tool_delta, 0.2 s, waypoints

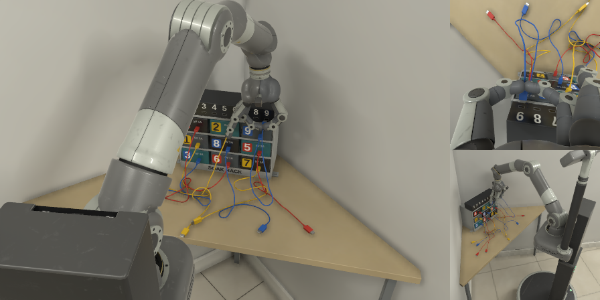R 111 710 1091, 9 99 -6, -98 9 19, 0, tips 0 -11 158, 30 101 173, 0 8 160, -30 101 173. Base. Camera 955, 0 59 81, 100 1 0

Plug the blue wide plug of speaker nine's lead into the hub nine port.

R500500500500500501500t500511493i500493503m500482488r500493503 B500500500
